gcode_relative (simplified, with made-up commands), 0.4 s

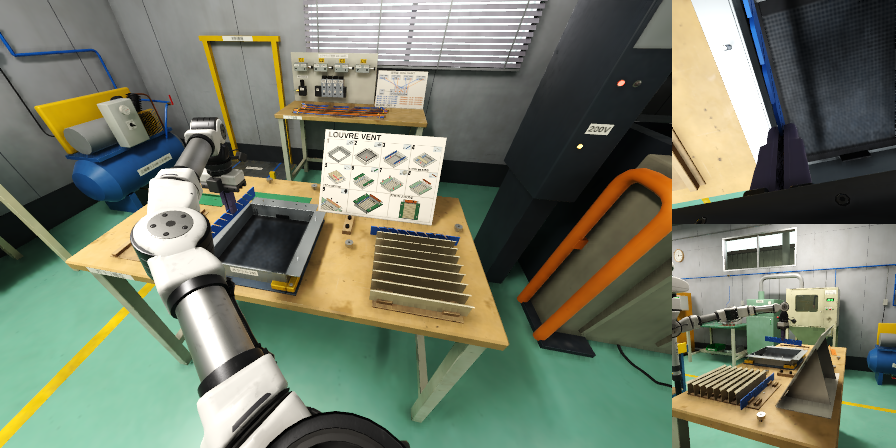R 847 315 131, -5 1 -100, -21 -98 0, 3. Base. Head 0 39. Camera 256 0 551, 78 0 -63, 0 -100 0

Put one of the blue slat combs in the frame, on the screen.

G91 G1 X-0.7 Y4.3 Z-9.9 A-0.1 B0.1 C0.5 S0.3
